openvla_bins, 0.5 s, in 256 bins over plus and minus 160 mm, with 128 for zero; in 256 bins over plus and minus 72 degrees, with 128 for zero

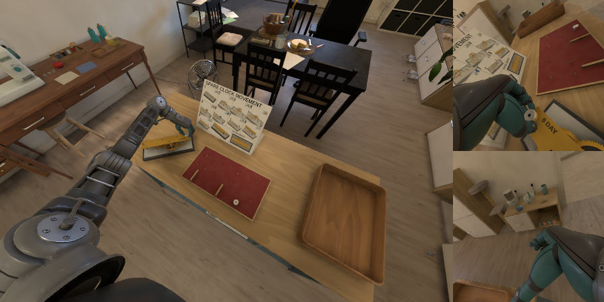R 503 527 257, 26 -37 89, 83 56 -1, 96, tips 15 -12 123, 21 106 124, 4 106 125, -13 107 122. L -229 -97 871, -1 53 85, -100 -8 4, 19, tips 14 -29 124, 24 -63 125, 6 -63 126, -10 -43 55. Base. Head 36 59. Camera 786, 0 -52 -85

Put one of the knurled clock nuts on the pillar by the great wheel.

128 128 128 128 128 128 255 128 128 128 128 128 128 128 128 128 128 128 128 129 128 128 128 80 50 101 128 138 129 128 119 128 128 118 128 128 131 134 128 128 128 128 128
